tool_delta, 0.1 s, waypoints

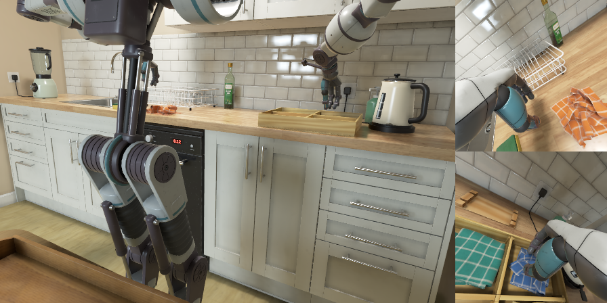R 472 123 1370, 1 100 -1, 70 0 71, 28, tips 22 34 153, 30 82 155, 6 82 154. L -442 56 1722, -1 100 0, -47 0 -88, 45, tips 22 -25 153, 30 -91 154, 5 -91 155. Base. Camera 1128, 1 25 97, 100 -3 0

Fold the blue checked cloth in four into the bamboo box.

R506498514499501479501t500499500i500501499m500500500 L501499499500500500501t500500500i500501501m500500500 B500500500
